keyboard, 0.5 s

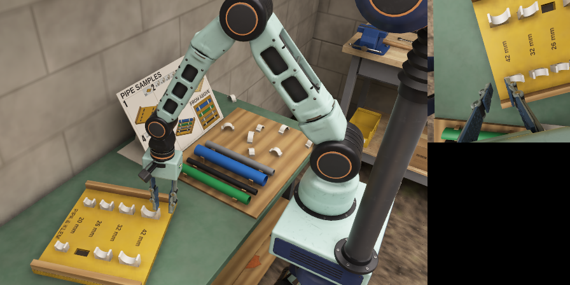R -125 853 811, -3 100 -3, -98 -3 21, 34. Base. Camera 943, 1 61 79, 100 -2 0

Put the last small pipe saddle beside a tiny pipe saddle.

> d94 w80 k1 j1
